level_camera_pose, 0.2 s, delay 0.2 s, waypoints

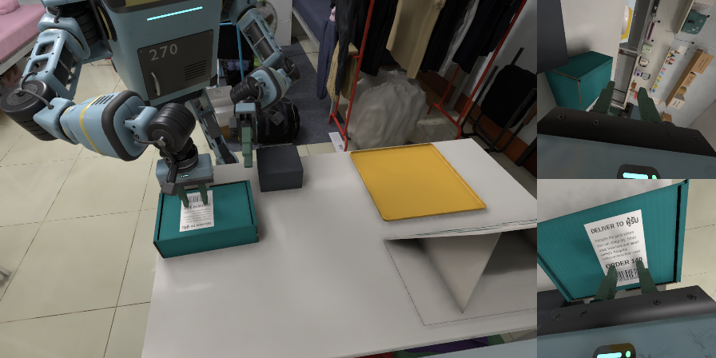R -189 502 417, -1 100 -1, -98 -1 -18, 34. L -61 429 486, 4 26 -96, 2 -97 -26, 40. Base. Camera 586, -2 72 69, 100 3 0
R453625354499600499402499482034 L485607371504526404502403474040 B500500500

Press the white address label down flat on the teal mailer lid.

R452623357498600500402498482034 L485607371504526403502403474040 B500500499
